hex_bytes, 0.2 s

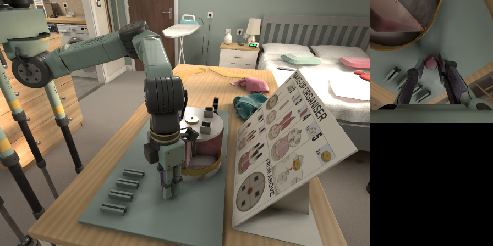R -39 410 369, 0 100 0, 56 0 -83, 30. Base. Camera 458, 1 52 85, 100 -1 0

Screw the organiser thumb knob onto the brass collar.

80580272E800800800FFF800800800
